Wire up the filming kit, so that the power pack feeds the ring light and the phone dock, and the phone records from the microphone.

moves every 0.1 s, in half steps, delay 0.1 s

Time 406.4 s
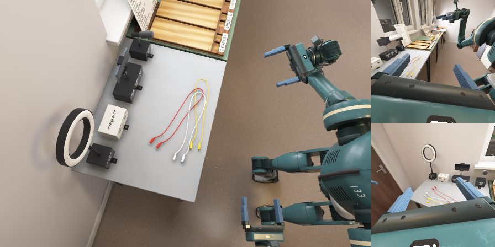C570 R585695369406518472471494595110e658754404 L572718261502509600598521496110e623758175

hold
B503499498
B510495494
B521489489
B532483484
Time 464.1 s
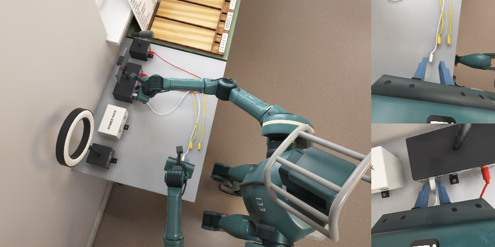C570 R453787383451586512524500597023e555745375 L510774304516586548595500469030e504748205

hold
R513488497 L500514500
R528474493 L500530500
R541464489 L500536500
R551458486499500498500e544502528 L500534500
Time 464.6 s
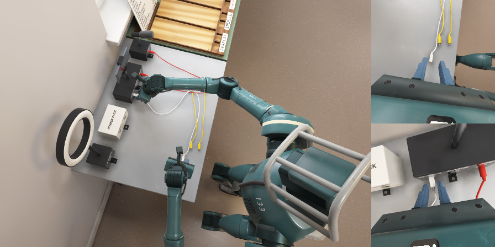C570 R457783383451586513524499597023e559744379 L510778304516586548595500469030e505750205

R564456483 L502522499
R573456481
R562466484
R547476487
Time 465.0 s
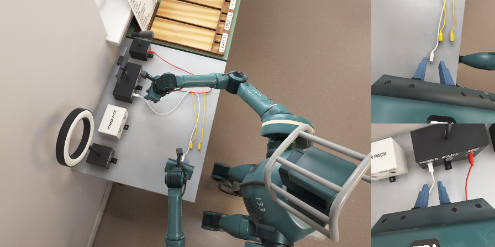C570 R470774379451586513524499597023e570744386 L510782304516586548595500469030e506751204

R523488494
hold
R500500500
hold
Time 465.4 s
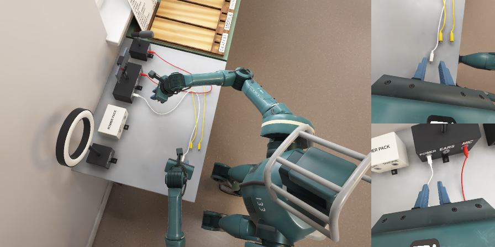C570 R475772378452587512524499597023e572743387 L510782304516586548595500469030e506751204

L500502500500500500493
L498514501500498500500
L500530503500494500500
L500540503500494500500
L500544503500494500500
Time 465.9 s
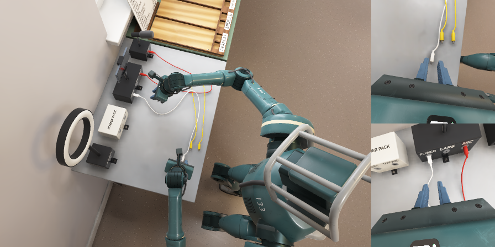C570 R474772378452587512524499597023e572743387 L510786305515586548596500471023e507753204

L498536501
L498528501
L500524500
L500522500
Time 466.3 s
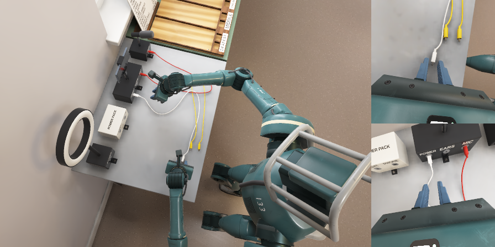C570 R474772378452587512524499597023e572743387 L510793305514586548596500473023e509756204

L500514500
hold
hold
L500506500498500501477
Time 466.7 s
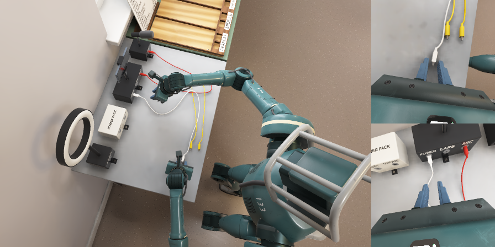C570 R475772378452587512524499597023e572743387 L510795305514586549596500473023e509757203

hold
hold
L496506501500498500500
hold
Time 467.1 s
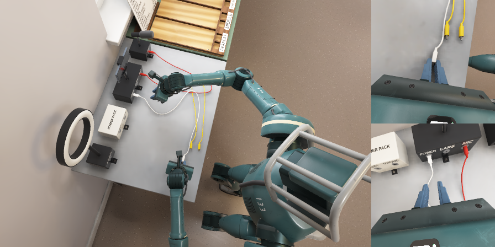C570 R475772378452587512524499597023e572743387 L510795305514586549596500473009e509757204

hold
L498486501
L496466501
L494440505505506503500
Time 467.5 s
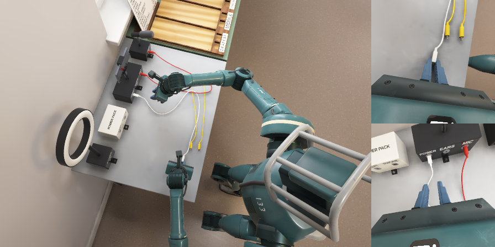C570 R474772378452587512524500597023e572743387 L510792305513586549596500473009e509755204

L488430507512512508500
L479440510517516514500
L473460515521520516500
L472472516524522516500
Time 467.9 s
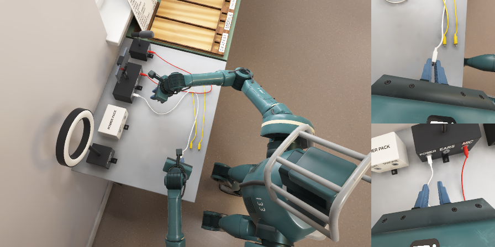C570 R474772378452587512524500597023e572743387 L506780307512582557592512463009e506751203

L470476514525522518500
L470476514525522521500
L472476516525524521500
L473476515524524519500
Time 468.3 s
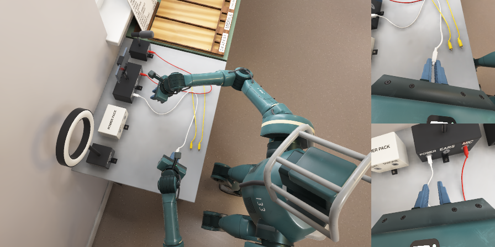C570 R474772378452587512524499597023e572743387 L500775311512572568582531453009e507752200

R502500499498500501507 L472476516525522518500
R504494486496498501500 L473476515525522518500
R508484470493494498500 L473476515524522519500
R512472446489490496500 L473476515524522519500
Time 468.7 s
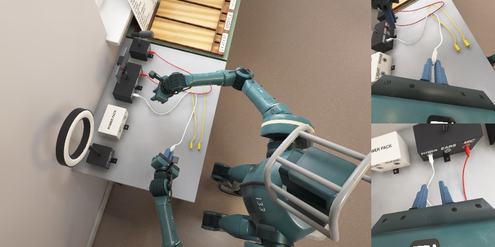C570 R475771375452587509522502597030e573743387 L494769314515561578568550447009e508753200

R516462429485486497500 L473476515525524518500
R519458419482482497500 L475476513525524518500
R521454412481482495500 L475474513525522521500
R521454410481482495500 L476476512524522519500
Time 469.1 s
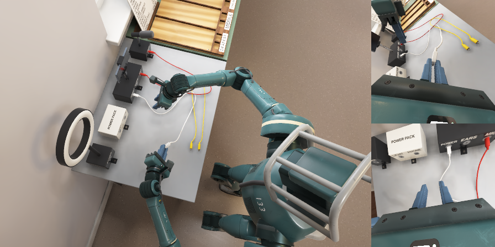C570 R479763361453588495512512599030e571742387 L489765316521549584554566448009e508754202

R522452408481482495500 L476476512524522519500
R524452410481480495500 L473476512524522519500
R524452410479480494500 L473474512525524521500
R522454414481482495500 L473474512525524521500
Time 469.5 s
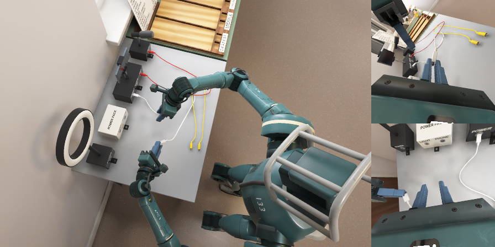C570 R485752340459588475498527596030e565741384 L483759319531536588533583455009e508755210

R520460421483484496500 L476476512524522519500
R517468439486488496500 L482480510520518515500
R511476457490492498500 L485484507516514513500
R505488478494496499500
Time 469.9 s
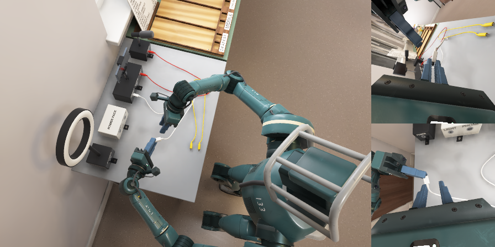C570 R488745327464586463490536593030e560741381 L479755321539527588518592464009e507753218

L497498503503502503500
hold
hold
hold
hold
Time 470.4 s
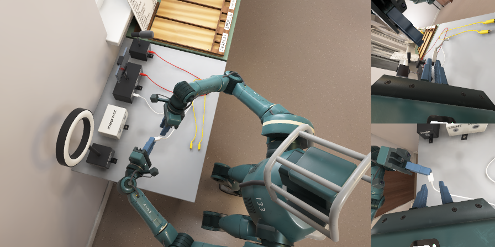C570 R488744326464585462489537592030e559741381 L479754322540526588516592465009e507753218

R496510493500500500497
R491520486
R488530479
R486532477
R489530481
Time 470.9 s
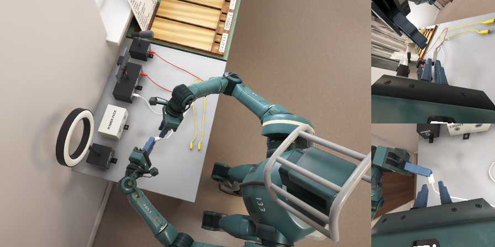C570 R487749323464585462489537592027e558743379 L479755322540526588516592465009e507753218

R490524488
R492522491
R492518491
R495512494
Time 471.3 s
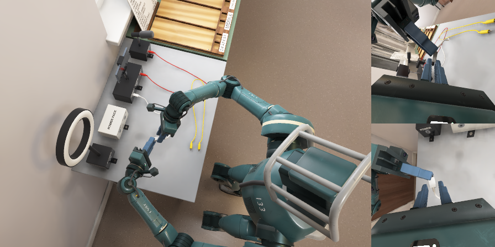C570 R484754320464585462490537592027e558745377 L479755322540526588516592465009e507753218

hold
hold
R501500502502500499473
hold
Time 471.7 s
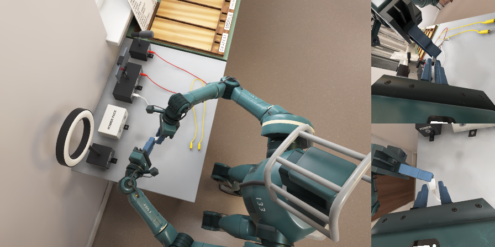C570 R484755320464585462490537592026e558746377 L479755322540526588516592465009e507753218

hold
L500500500500502500500
hold
hold
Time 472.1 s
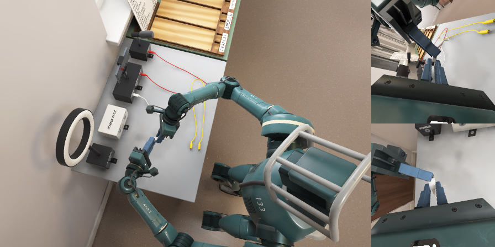C570 R484755320465585462490537592015e558745377 L479755322540526588516592465009e507753219

R500500500
hold
hold
L499498498500500500513
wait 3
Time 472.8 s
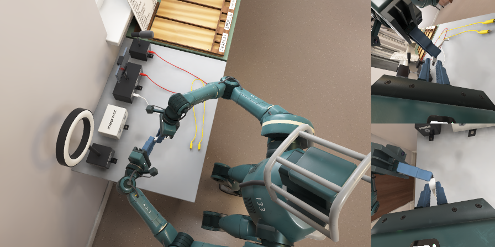C570 R484755320465586462490537593015e557745377 L479754322540526588516592465022e507752219

hold
hold
L493496482
R498502501 L485490463
R492512512504502502500 L476480437499496496500
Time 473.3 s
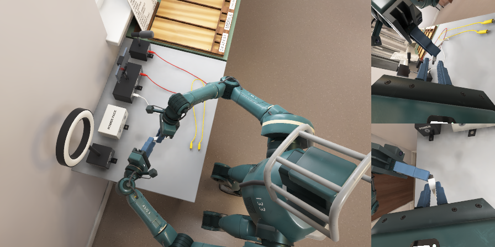C570 R484755320465586462490537592015e557745377 L477753318540526588516592465022e507752216

R482528528508508504500 L473472421497492490500
R473546549514514504500 L480468417493486482500
R463560565519518505500 L491466430491480474500
R458570572522520505500 L498470442490476472500
